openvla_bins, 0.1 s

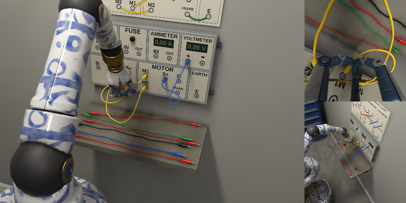R -118 -28 1153, 8 63 78, -97 -15 21, 2, tips 0 -14 133, 2 2 133, -10 6 132. Base. Camera 1456, 5 -88 -47

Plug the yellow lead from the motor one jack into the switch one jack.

128 128 129 128 128 128 0 128 128 128 128 128 128 128 128 128 128 128 128
